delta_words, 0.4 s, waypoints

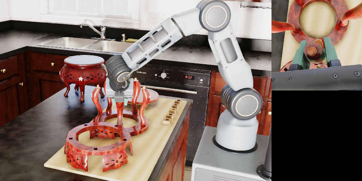R -47 446 1155, 0 79 61, 100 0 0, 31. Base. Camera 1519, 1 33 94, 100 -2 0

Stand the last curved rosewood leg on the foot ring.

R right 1 down 11 near 1 close 31 B500500500
